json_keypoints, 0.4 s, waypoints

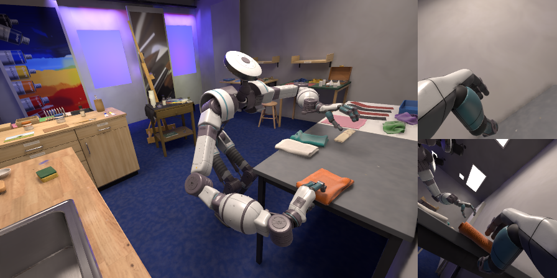R 757 -237 811, 12 88 -45, 5 45 89, 60, tips 21 18 153, 30 98 155, 6 98 154. L 694 252 988, 75 -13 -64, -64 11 -76, 69, tips 21 -13 153, 30 -103 155, 5 -103 154. Base. Camera 989 -964 1407, -72 56 -41, 64 76 -8
{"right": {"points": [743.0, -343.0, 864.6, 755.0, -254.7, 774.9, 759.3, -219.0, 846.2], "thumb": [21.4, 17.7, 153.0], "index": [29.9, 97.8, 154.8], "middle": [5.8, 98.0, 154.2]}, "left": {"points": [603.1, 267.5, 1065.0, 665.2, 256.2, 953.5, 721.9, 246.8, 1021.7], "thumb": [21.3, -13.2, 153.4], "index": [29.7, -102.9, 154.6], "middle": [5.4, -102.7, 154.1]}, "base": [0.0, 0.0, 0.000]}

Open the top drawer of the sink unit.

{"right": {"points": [743.6, -344.1, 848.2, 756.4, -246.2, 769.3, 759.9, -218.8, 843.8], "thumb": [21.5, 16.1, 153.2], "index": [29.9, 98.0, 154.8], "middle": [5.8, 97.8, 154.4]}, "left": {"points": [604.3, 267.5, 1066.0, 666.0, 256.3, 954.4, 722.7, 246.5, 1022.2], "thumb": [20.7, -13.1, 152.6], "index": [29.6, -102.1, 154.6], "middle": [5.6, -103.2, 154.6]}, "base": [-0.6, 0.0, 0.000]}
